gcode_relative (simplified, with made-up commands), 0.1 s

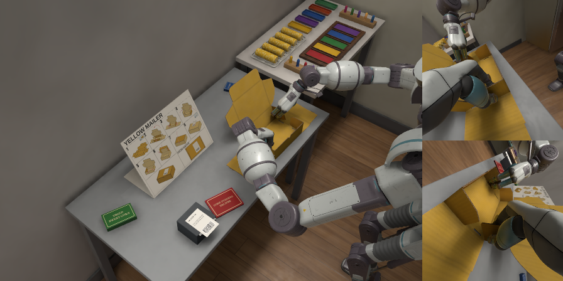R 695 -251 47, 41 -9 -91, 18 98 -1, 0, tips 22 49 152, 31 66 155, 6 65 153. L 648 -1 33, -14 2 -99, 17 98 0, 0, tips 23 -50 153, 31 -66 154, 7 -67 155. Base. Camera 242 1213 1528, 33 -57 -75, -87 -50 0

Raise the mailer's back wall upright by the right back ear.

T1 G91 G1 X-3.0 Y1.4 Z-4.7 A-0.8 B-5.3 C0.1 S0.0
